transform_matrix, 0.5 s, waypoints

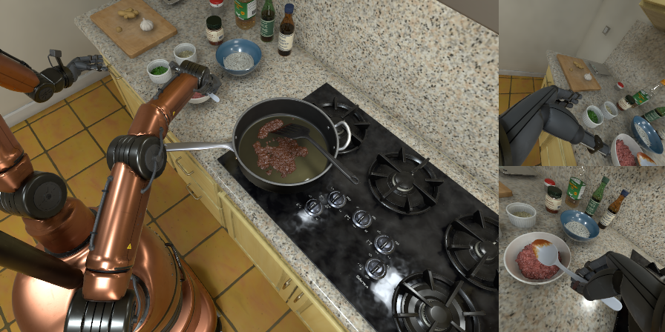R 583 273 123, -18 33 -93, 98 11 -15, 0, tips 13 36 103, 19 44 105, 5 42 104, -8 36 47. L 368 510 212, 92 -26 -30, -17 -94 31, 81, tips 13 10 103, 18 -89 104, 3 -89 105, -11 -90 102. Camera 214 -404 962, 31 38 -87, 76 -65 -1
right matrix: -0.050 0.982 -0.181 0.583 0.939 0.108 0.327 0.273 0.340 -0.154 -0.928 0.123; gripper: 0.000; thumb: 0.013 0.036 0.103; index: 0.019 0.044 0.105; middle: 0.005 0.042 0.104; ring: -0.008 0.036 0.047
left matrix: 0.357 -0.166 0.919 0.368 0.235 -0.936 -0.260 0.510 0.904 0.309 -0.296 0.212; gripper: 0.081; thumb: 0.013 0.010 0.103; index: 0.018 -0.089 0.104; middle: 0.003 -0.089 0.105; ring: -0.011 -0.090 0.102

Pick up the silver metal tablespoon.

right matrix: -0.053 0.984 -0.169 0.587 0.943 0.105 0.316 0.277 0.329 -0.142 -0.934 0.111; thumb: 0.014 0.040 0.102; index: 0.019 0.041 0.104; middle: 0.005 0.041 0.103
left matrix: 0.358 -0.166 0.919 0.369 0.235 -0.936 -0.260 0.510 0.904 0.309 -0.296 0.211
